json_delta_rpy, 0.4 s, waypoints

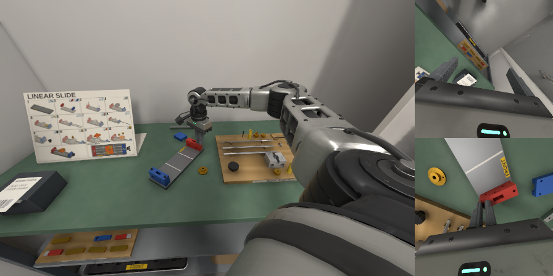R 500 -379 64, 0 0 -100, 100 4 0, 7. L 420 262 301, 0 0 -100, 0 100 0, 110. Base. Head -43 36. Camera 104 -60 450, 59 -55 -59, -68 -73 0

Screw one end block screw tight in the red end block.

{"right": {"position": {"x": 0.2, "y": -0.1, "z": 0.0}, "rotation": {"roll": 0.0, "pitch": 0.0, "yaw": -51.8}, "grip": 0.00}, "left": {"position": {"x": 0.0, "y": 0.1, "z": 0.0}}, "base": {"forward": -0.1, "left": 0.0, "turn_left": 0.0}}
